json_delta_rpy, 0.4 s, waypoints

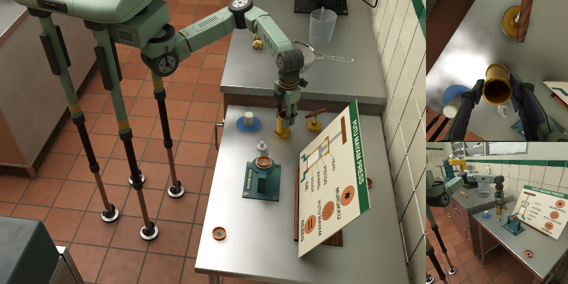R 705 35 81, 0 0 -100, 83 -55 0, 47. Base. Camera 986 -1131 1131, -31 64 -70, 91 41 -3

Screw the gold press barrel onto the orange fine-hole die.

{"arm": {"position": {"x": 1.1, "y": -24.9, "z": 53.8}, "rotation": {"roll": 0.2, "pitch": 0.0, "yaw": 4.1}, "grip": 0.30}, "base": {"forward": -0.2, "left": 0.1, "turn_left": 0.0}}
